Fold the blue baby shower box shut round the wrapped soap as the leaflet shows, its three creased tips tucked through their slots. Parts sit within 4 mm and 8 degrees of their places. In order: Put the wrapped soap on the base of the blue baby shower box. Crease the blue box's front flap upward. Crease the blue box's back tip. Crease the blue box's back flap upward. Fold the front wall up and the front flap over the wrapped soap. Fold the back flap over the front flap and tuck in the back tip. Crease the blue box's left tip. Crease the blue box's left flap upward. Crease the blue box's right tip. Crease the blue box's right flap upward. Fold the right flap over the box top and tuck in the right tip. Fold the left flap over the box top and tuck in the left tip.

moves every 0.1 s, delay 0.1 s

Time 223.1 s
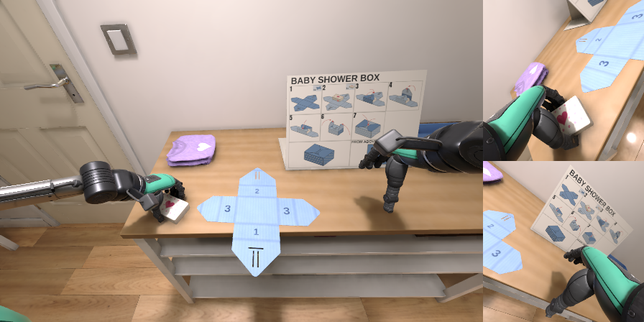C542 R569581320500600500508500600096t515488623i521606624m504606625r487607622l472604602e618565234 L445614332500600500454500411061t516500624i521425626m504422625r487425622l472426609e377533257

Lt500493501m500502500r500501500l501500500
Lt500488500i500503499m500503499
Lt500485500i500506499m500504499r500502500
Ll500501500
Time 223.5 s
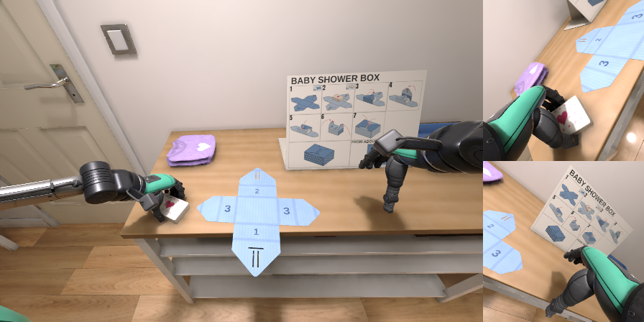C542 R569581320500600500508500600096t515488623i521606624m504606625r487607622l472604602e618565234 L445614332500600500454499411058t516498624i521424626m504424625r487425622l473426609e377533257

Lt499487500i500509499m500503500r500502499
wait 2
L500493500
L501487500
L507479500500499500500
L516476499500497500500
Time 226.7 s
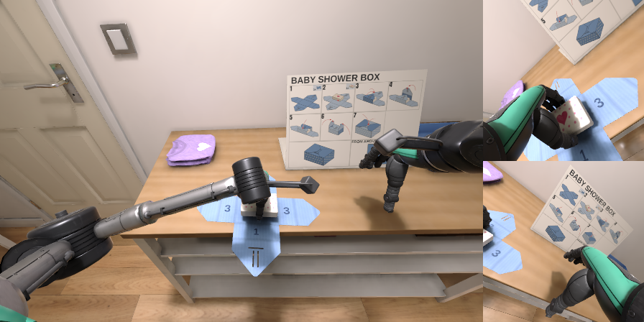C542 R569581319500600500508500600096t515488623i521606624m504606625r487607622l472604602e618565234 L508610329500600500490500400058t515498624i521425626m504425625r488425621l472426609e424580289

L500502500
L500501500
L500501500
hold
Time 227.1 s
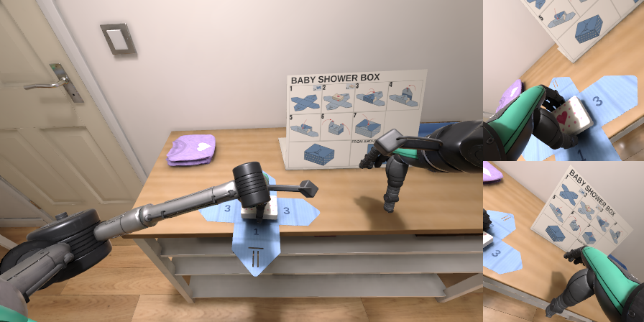C542 R569581319500600500508500600096t515488623i521606624m504606625r487607622l472604602e617565234 L508611329500600500490500400058t515498624i521425626m504425625r488425621l472426609e424580289

Lt500487500r499501500
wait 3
L500500500
hold
L500501499
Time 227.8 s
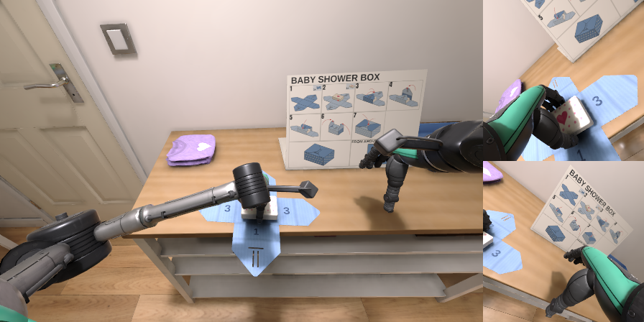C542 R569581319500600500508500600096t515488623i521606624m504606625r487607622l472604602e617565234 L508612329500600500490500400058t516498624i521425626m504425625r487425621l472426609e424580289

hold
hold
hold
L499500500t500493500i500504499m500501499l500501500
Lt501500500i500501500m500501500r500501500l500500501
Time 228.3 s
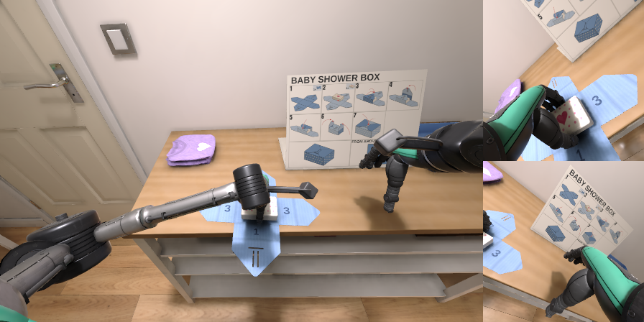C542 R569581319500600500508500600096t515488623i521606624m504606625r487607622l472604602e617565234 L508612329500600500490500400058t516498624i521425626m504425625r487425621l472426609e423580289

L500499500t500501500i500499500m500499500r500499500l500499500
Lt500501500i500498500m500498500r500498500l500498500
Lt499502500i500498500m500497500r500497500l500497499
Lt500502500i500497500m500497500r500496500l500496500
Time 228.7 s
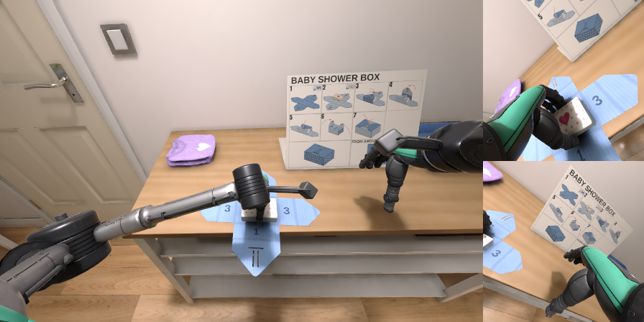C542 R569581319500600500508500600096t515488623i521606624m504606625r487607622l472604602e617565234 L508612329500600500490500400062t516500624i521423626m504423625r487423621l472424609e423580289

Lt499507500i500488500m500487500r500487500l500488500
Lt500510499i500480499m500481500r500482500l500482498
Lt500508499i500483499m500483500r500483500l500485496
Lt500502500l500492497
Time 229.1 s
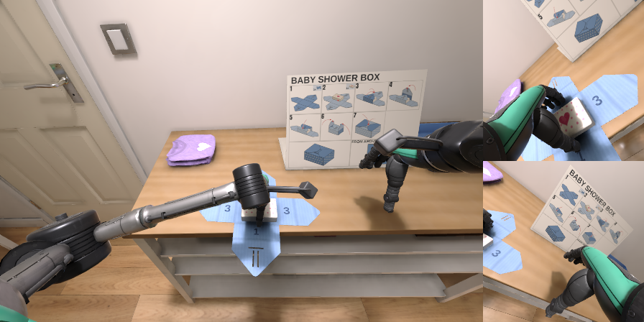C542 R569581319500600500508500600096t515488623i521606624m504606625r487607622l472604602e618565234 L508612329500600500490500400087t515509624i521407625m504407625r487407622l472408608e423580289

Lt500498501m500497500l500496498
Lt500496501
Lt500496501
Lt500497500
hold
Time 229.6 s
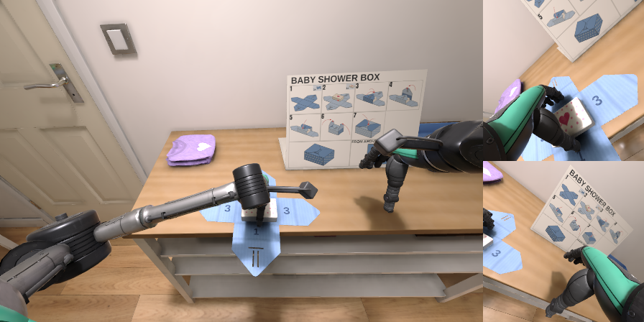C542 R569581319500600500508500600096t515488623i521606624m504606625r487607622l472604602e617565234 L508612329500600500490500400089t515506625i521402625m504401625r487401622l473404606e423580289

hold
hold
L500488500
L500476500
L500469499
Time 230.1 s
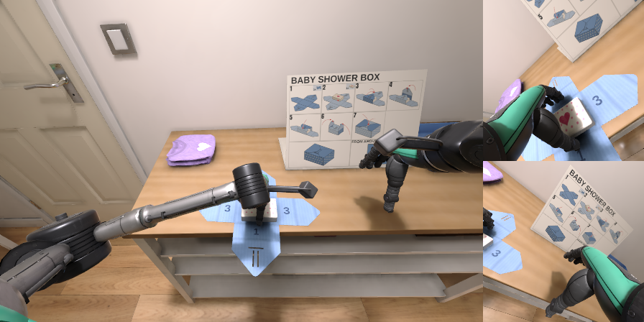C542 R569581319500600500508500600096t515488623i521606624m504606625r487607622l472604602e618565234 L508609329500600500490500400089t515505624i521402625m504401625r487401622l473404606e424579290

L500472499
L500482500
hold
hold
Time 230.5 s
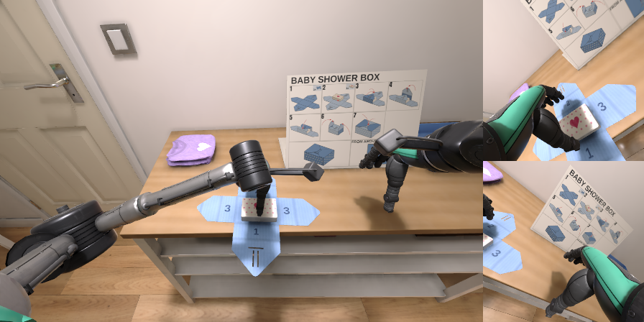C542 R569581319500600500508500600096t515488623i521606624m504606625r487607622l472604602e617565234 L508600329500600500491500400089t515505624i521402625m504401625r487401622l473404606e426577292

hold
L500506499
L500512498
L500519497
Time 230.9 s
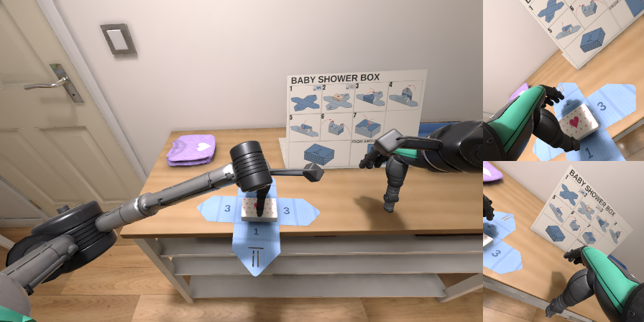C542 R569581319500600500508500600096t515488623i521606624m504606625r487607622l472604602e617565234 L508602329500600500491500400089t515505624i521402625m504401625r487401622l473404606e425578291

L501522497e495504494
L501521498e495503495
L500518499
L499514500
